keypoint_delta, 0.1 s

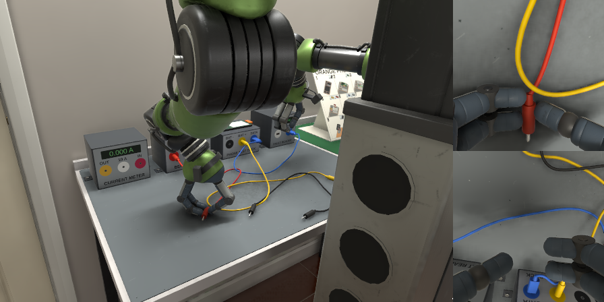R 187 279 857, -7 100 6, -65 0 -76, 26, tips 0 -22 130, 12 21 131, -12 21 130. L -40 392 580, 5 100 -1, 96 -5 -26, 7, tips 0 13 129, 12 -11 130, -12 -11 130. Base. Camera 392, 1 38 93, 100 -1 0

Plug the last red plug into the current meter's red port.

R500500500502500504496500497t500500500i500500500m500500500 L500501500495501501503501498t500500500i500502500m500500499 B500500500
